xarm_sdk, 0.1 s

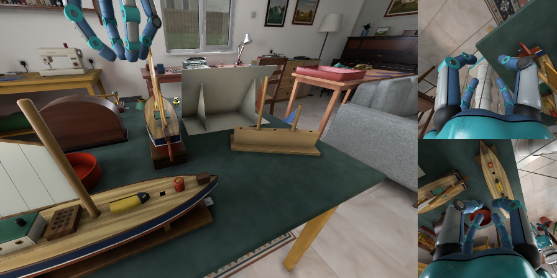R 420 -55 328, -1 3 -100, -23 97 3, 25, tips 0 -19 123, 20 0 123, 0 19 123, -19 0 123. L 321 330 146, 0 0 -100, 100 8 0, 53, tips 0 33 123, 33 0 123, 0 -34 123, -33 0 123. Base. Head -28 32. Camera 156 -42 338, 75 -40 -53, -47 -88 0
right.set_servo_cartesian([420.3, -55.2, 328.1, 178.4, -0.3, -166.8])
right.set_gripper_position(170)
right.move_thumb(0.0, -19.4, 122.7)
right.move_index(19.6, 0.0, 123.0)
right.move_middle(0.0, 19.2, 123.0)
right.move_ring(-18.9, 0.0, 123.1)
left.set_servo_cartesian([321.5, 330.2, 145.9, 179.8, 0.1, 94.7])
left.set_gripper_position(360)
left.move_thumb(0.0, 33.1, 122.9)
left.move_index(33.0, 0.0, 122.8)
left.move_middle(0.0, -33.7, 123.5)
left.move_ring(-33.3, 0.0, 123.2)
base.move(0.0, 0.0, 0.0)
head.move(-27.9, 32.0)

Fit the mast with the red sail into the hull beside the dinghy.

right.set_servo_cartesian([430.7, -93.0, 335.6, 178.6, -0.9, -175.8])
right.set_gripper_position(169)
right.move_thumb(0.0, -19.5, 122.7)
right.move_index(19.7, 0.0, 123.0)
right.move_middle(0.0, 19.3, 123.0)
right.move_ring(-18.8, 0.0, 123.1)
left.set_servo_cartesian([321.3, 330.1, 146.1, 179.8, 0.1, 94.7])
left.set_gripper_position(359)
left.move_index(32.9, 0.0, 122.7)
left.move_middle(0.0, -33.6, 123.5)
left.move_ring(-33.0, 0.0, 122.9)
base.move(0.2, 0.0, 0.0)
